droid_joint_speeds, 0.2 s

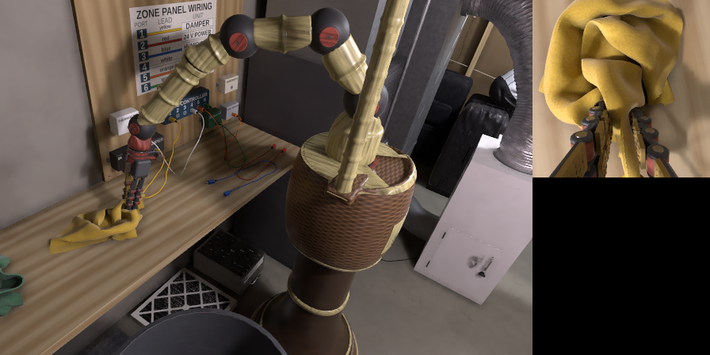R joints -31 41 49 53 24 29 -70, 607 419 909, 5 26 -96, 99 -16 1, 23. Torso joints 424. Base. Camera -228 1006 1738, 39 -72 -58, -83 -55 12

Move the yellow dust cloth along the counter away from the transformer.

[0.00, 0.00, 0.00, 0.00, 0.00, 0.00, 0.00, 0.77, 0.000, 0.000, 0.000, 0.00]
